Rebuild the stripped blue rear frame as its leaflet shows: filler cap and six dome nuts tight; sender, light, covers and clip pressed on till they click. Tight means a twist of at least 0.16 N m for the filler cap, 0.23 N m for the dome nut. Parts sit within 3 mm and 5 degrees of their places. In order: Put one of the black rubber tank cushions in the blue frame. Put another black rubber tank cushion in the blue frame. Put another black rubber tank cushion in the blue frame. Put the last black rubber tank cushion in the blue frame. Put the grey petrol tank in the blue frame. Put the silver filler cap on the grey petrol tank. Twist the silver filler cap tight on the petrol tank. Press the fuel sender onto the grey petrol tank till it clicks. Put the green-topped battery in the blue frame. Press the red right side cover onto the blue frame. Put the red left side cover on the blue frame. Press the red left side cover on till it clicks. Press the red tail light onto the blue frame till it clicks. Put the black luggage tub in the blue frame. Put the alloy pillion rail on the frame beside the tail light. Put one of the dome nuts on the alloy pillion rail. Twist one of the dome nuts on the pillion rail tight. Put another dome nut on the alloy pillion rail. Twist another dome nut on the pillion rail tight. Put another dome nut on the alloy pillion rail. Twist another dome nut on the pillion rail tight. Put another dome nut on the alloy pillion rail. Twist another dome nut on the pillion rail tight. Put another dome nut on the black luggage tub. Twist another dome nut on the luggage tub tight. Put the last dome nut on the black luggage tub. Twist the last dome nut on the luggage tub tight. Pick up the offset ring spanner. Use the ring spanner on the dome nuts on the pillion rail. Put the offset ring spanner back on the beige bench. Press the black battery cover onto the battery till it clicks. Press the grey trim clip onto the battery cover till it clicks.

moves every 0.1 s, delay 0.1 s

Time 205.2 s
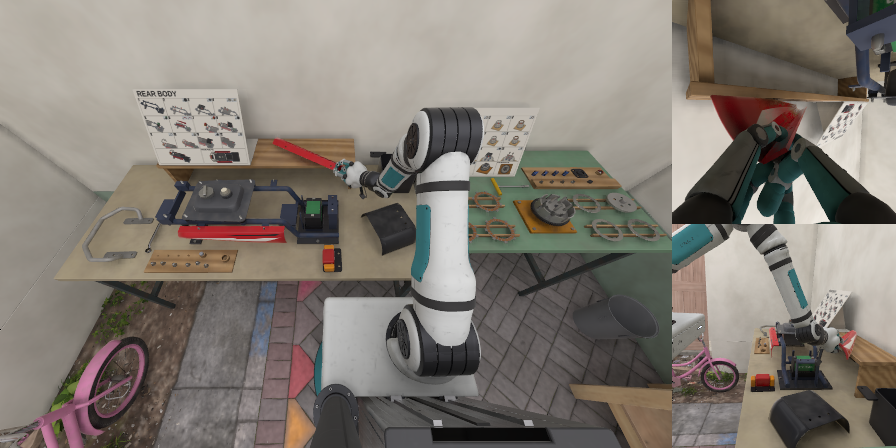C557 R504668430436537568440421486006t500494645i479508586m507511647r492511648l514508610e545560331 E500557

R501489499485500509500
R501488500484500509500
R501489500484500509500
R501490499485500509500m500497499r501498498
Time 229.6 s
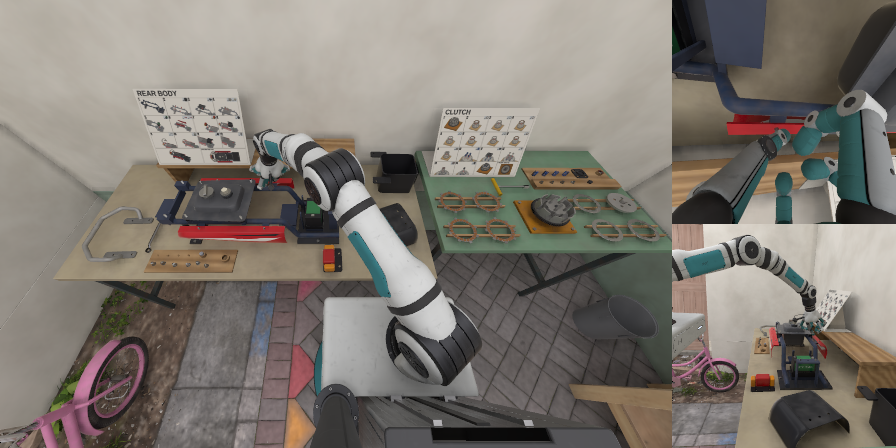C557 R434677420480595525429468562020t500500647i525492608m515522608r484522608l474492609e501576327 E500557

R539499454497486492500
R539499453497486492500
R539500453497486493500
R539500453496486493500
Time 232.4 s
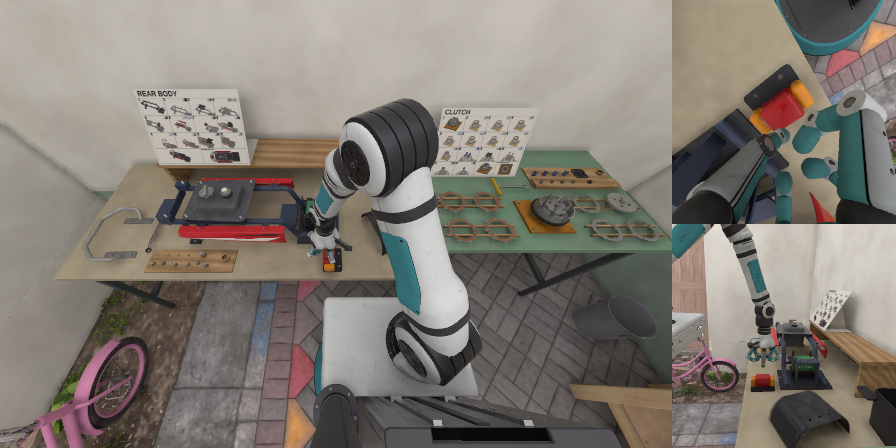C557 R491701351500600500400500498024t500496648i526491612m516523612r483522612l473491612e516548310 E500557

Rt500428500i550484531m531542531r469543531l451484531
Rt500443491i544486514m527537514r473537514l457486514
Rt500468491i525492502r485521502
Ri513496498m508511498r492511498l487495498
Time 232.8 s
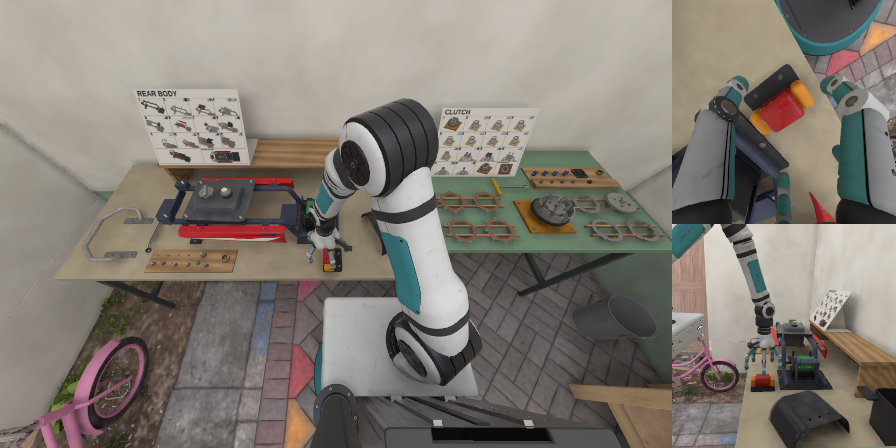C557 R491701351500600500400500498151t500415649i579474648m548567648r451567648l421475648e516548310 E500557

hold
Rt500498499
hold
R510498498
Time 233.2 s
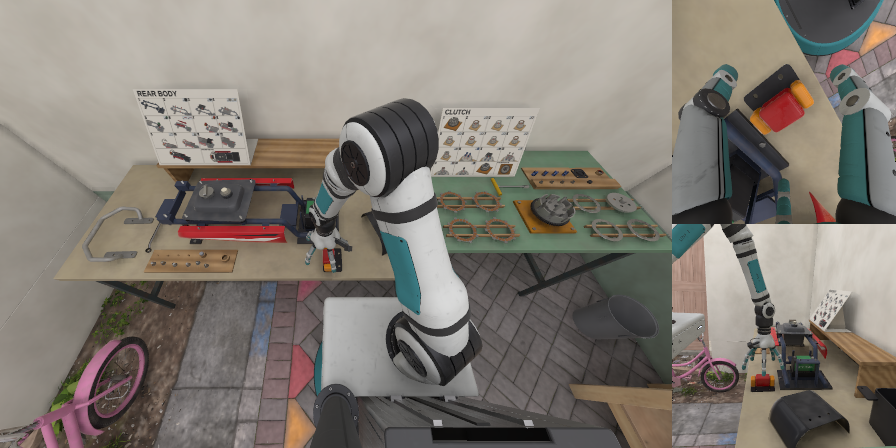C557 R491701351500600500400500498158t500410647i585472646m552572647r447572647l415472647e516548310 E500557

R525496496
R542494494
R554492492
R561491491
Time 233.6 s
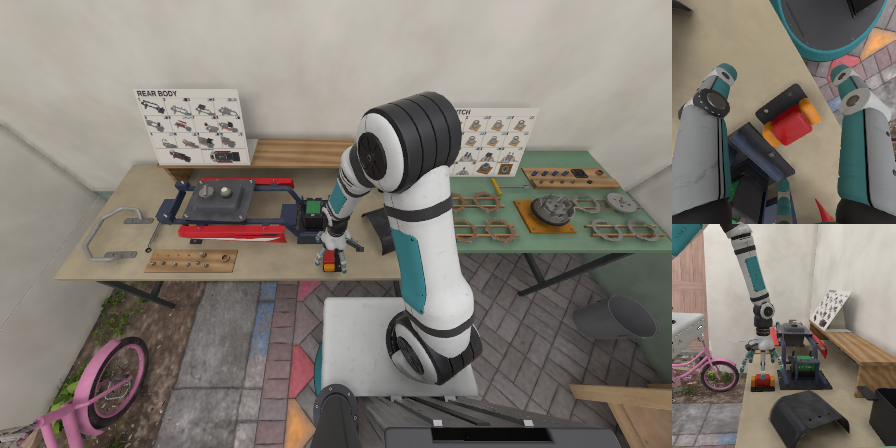C557 R503699349500600500400500498158t500409646i585472646m552572646r447573646l414472647e522545310 E500557

R565491491t500501500
R567493490
R567495490
R567498490
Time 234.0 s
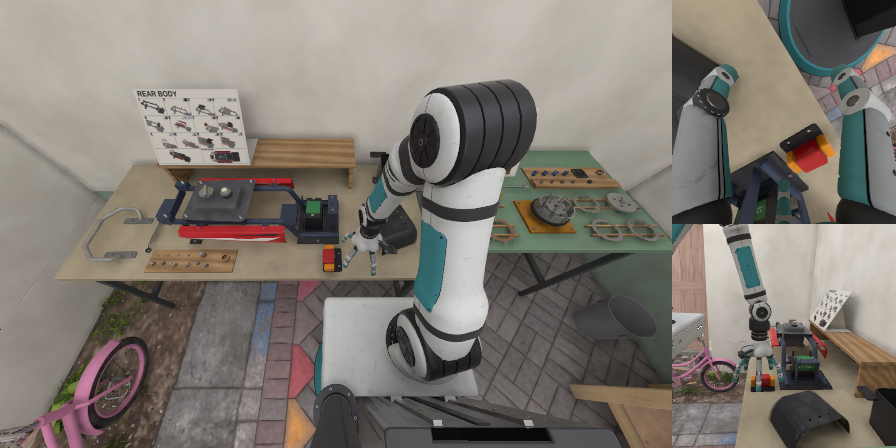C557 R530696346499600500400499498158t500410646i585472646m552572646r447573646l414472647e536540307 E500557

R567500491
R567503490
R567505490
R566507490
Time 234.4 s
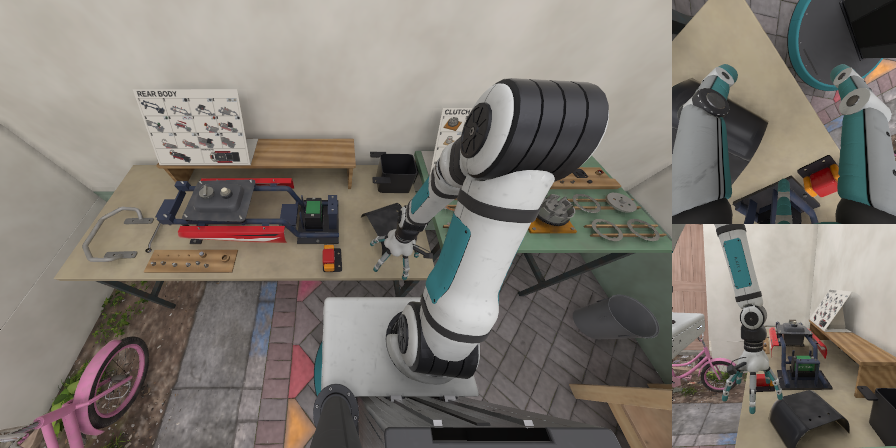C557 R558697342499600500400499498158t500410646i585472646m552572646r447573646l414472647e551539305 E500557

R564507491500501499500
R557507493
R546506493
R530503496
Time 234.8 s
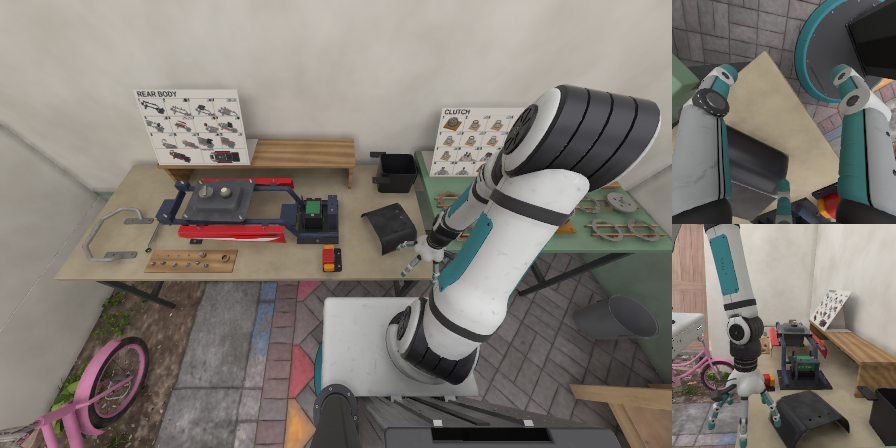C557 R583700338499600500400499499158t500410646i585472646m552572646r447573646l414472647e566542306 E500557

R513501498
hold
hold
hold
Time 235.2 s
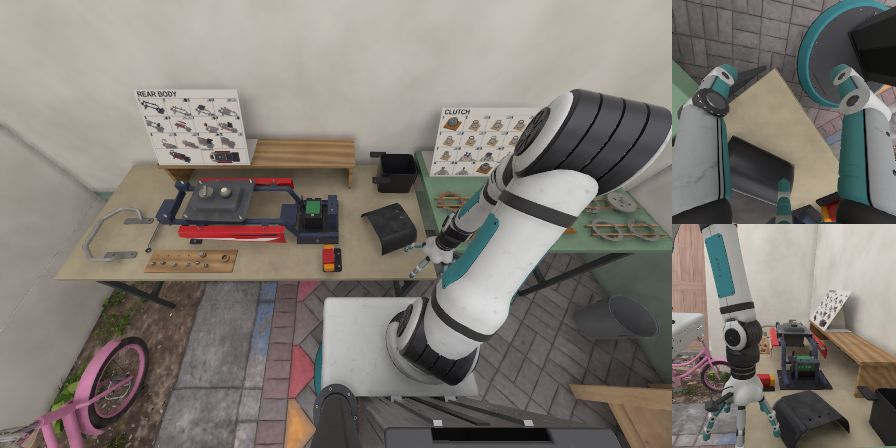C557 R588701337500600500400500499158t500410646i585472646m552572646r447573646l414472647e570543305 E500557

hold
hold
B500505500
B500512500
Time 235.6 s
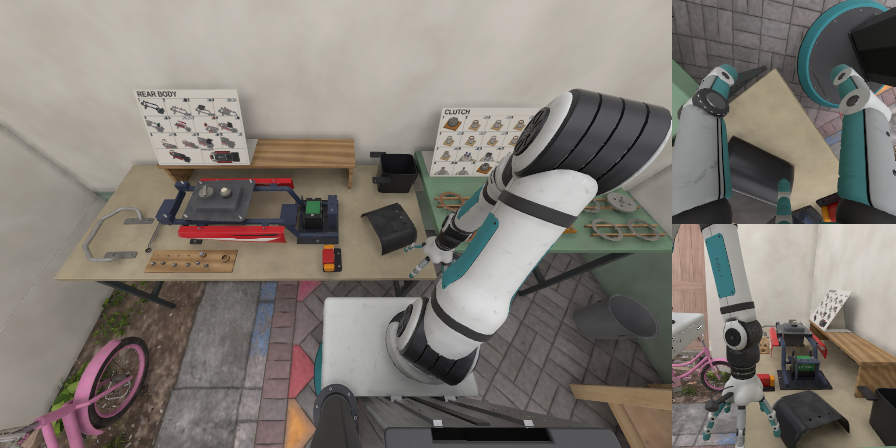C557 R588701337500600500400500499158t500410646i585472646m552572646r447573646l414472647e569543306 E500557

R499499499 B500521500
B500529500
B500537500
B500544500
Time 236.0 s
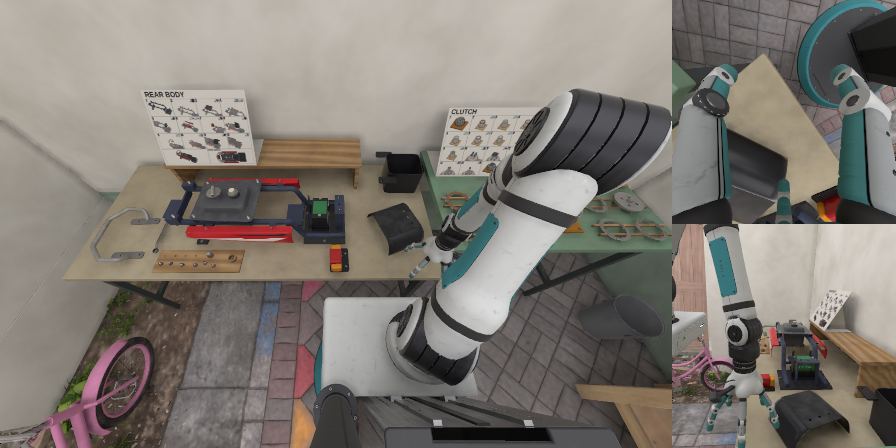C557 R588701337500600500400500499158t500410646i585472646m552572646r447573646l414472647e569543305 E500557

B500551500
B500557500
B500561501
B500565501
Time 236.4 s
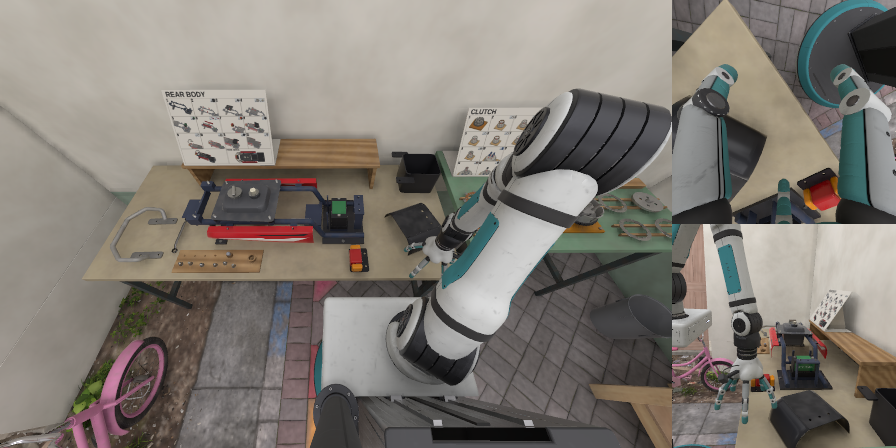C557 R588701337500600500400500499158t500410646i585472646m552572646r447573646l414472647e570543305 E500557

B501568500
B501570500
B500571500
B500571500
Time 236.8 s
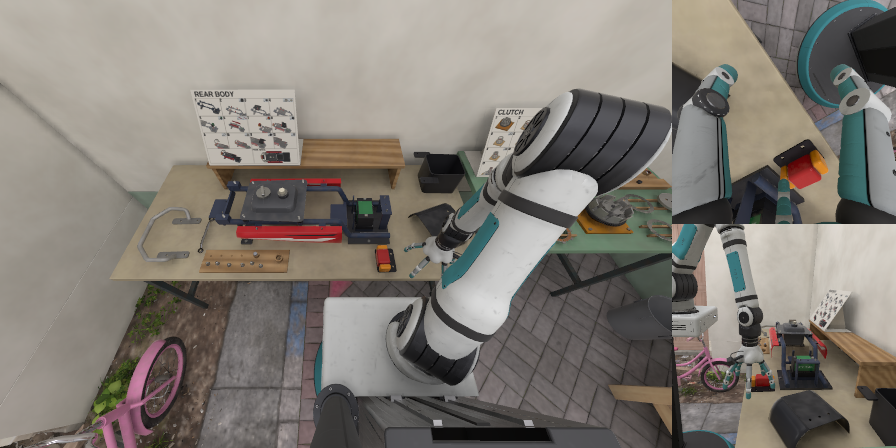C557 R588701337500600500400500499158t500410646i585472646m552572646r447573646l414472647e574543305 E500557

B500570500
B500568501
B500566500
B500562500
